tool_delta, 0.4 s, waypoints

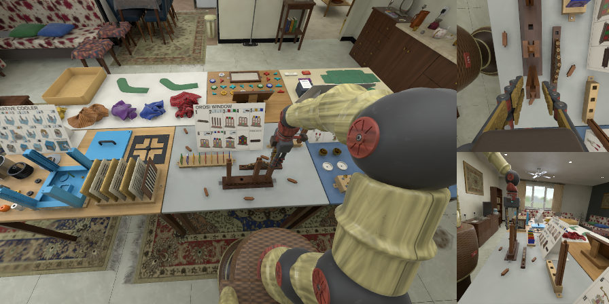R 220 687 444, -1 100 1, -6 -1 100, 36. Base. Camera 915, 0 81 58, 100 0 0

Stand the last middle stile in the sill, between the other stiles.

R484515437500500500500 B500500500
